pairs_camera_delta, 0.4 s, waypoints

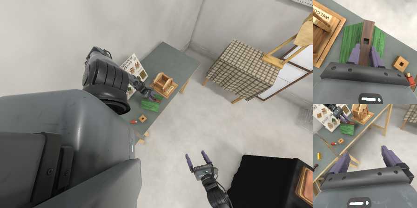R 237 313 639, -17 -53 83, 98 -14 11, 94. L -40 -53 1019, 51 47 72, -33 88 -34, 31. Base. Camera 1042, 0 -36 -93

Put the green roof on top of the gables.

R: position x=+0 y=-1 z=+0 | L: position x=+32 y=-59 z=-89 rotation rx=+0.1 ry=-7.3 rz=-18.9 grip=-31 | base forward=+0 left=+0 turn_left=+0.0
